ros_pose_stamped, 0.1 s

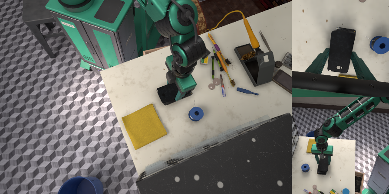R 544 555 41, 1 0 -100, 71 71 1, 68. Camera 838 558 724, -30 -13 -94, -38 93 -1
pose: {position: {x: 0.5440, y: 0.5554, z: 0.0409}, orientation: {x: 0.382, y: 0.924, z: 0.002, w: 0.003}}
gripper: {position: 0.0684}

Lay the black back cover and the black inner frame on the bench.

pose: {position: {x: 0.5497, y: 0.5159, z: 0.0511}, orientation: {x: 0.382, y: 0.924, z: 0.001, w: 0.003}}
gripper: {position: 0.0650}
